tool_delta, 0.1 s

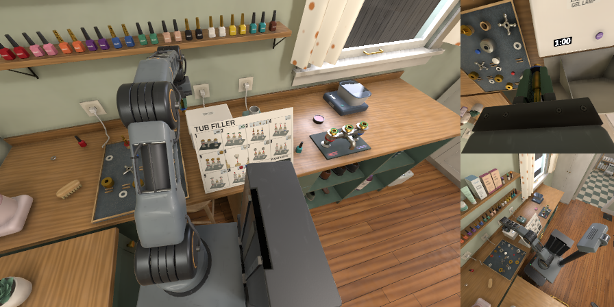R -201 477 636, 0 100 0, 96 0 28, 14. Base. Head -95 52. Camera 739, 0 79 62, 100 0 0

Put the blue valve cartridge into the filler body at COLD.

R484541457500500500486 B500500500 E501500
